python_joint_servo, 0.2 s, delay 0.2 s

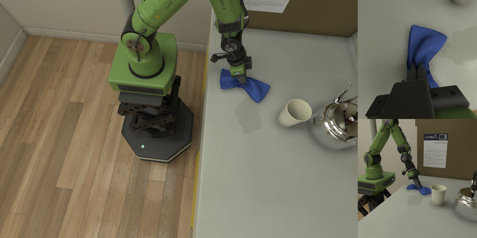R joints 4 32 5 132 5 -10 3, 424 -11 21, 44 -3 -90, -6 -100 1, 7. Torso joints 228. Camera 215 -497 706, -4 37 -93, 99 12 0
arm.servo_j([0.065, 0.557, 0.089, 2.299, 0.082, -0.172, 0.052])
arm.gripper.move(0.007)
torso.move(0.228)

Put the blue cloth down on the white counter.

arm.servo_j([-0.025, 0.499, 0.118, 2.290, 0.137, -0.096, 0.155])
arm.gripper.move(0.005)
